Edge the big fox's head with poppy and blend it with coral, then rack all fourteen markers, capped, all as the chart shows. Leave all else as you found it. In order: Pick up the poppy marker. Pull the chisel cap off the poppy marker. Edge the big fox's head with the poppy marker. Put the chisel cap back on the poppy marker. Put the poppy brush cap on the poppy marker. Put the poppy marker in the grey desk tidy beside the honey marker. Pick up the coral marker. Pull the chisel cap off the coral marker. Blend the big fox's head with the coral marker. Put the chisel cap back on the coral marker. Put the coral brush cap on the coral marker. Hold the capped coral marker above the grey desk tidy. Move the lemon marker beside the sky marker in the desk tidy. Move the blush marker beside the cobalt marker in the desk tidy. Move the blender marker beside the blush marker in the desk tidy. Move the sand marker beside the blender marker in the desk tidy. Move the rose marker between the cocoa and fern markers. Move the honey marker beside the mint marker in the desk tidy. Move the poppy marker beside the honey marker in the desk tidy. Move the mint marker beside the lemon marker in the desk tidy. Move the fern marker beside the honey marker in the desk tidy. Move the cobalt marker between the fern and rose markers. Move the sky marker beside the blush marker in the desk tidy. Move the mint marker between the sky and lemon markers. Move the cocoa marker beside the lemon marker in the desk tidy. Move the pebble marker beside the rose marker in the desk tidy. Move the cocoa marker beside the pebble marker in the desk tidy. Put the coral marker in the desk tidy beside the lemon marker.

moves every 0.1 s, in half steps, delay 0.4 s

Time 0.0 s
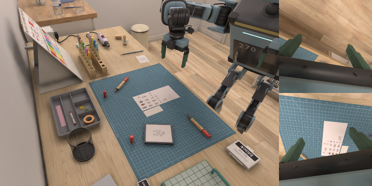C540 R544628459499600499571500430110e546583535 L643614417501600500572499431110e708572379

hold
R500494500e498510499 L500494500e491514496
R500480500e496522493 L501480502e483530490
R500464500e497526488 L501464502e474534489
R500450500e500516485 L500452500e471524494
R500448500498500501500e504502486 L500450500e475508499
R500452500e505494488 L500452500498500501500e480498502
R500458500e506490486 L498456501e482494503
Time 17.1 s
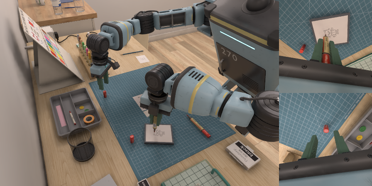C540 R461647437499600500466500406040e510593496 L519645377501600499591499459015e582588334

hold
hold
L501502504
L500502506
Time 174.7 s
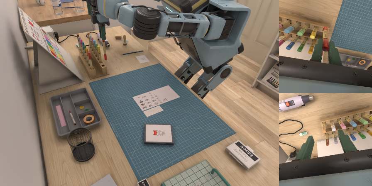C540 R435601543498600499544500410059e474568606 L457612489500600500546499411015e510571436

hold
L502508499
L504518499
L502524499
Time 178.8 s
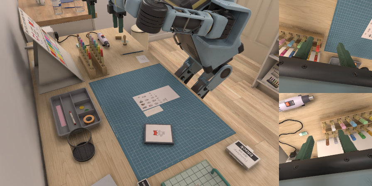C540 R435601543498600499544500410059e474568606 L477601495499600499545499411060e514562429

hold
hold
hold
hold
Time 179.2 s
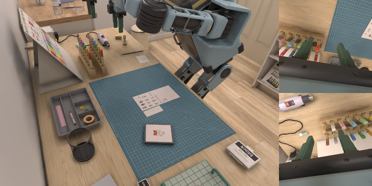C540 R435601543498600499544500410059e474568606 L477601495499600499545499411060e514562429

done
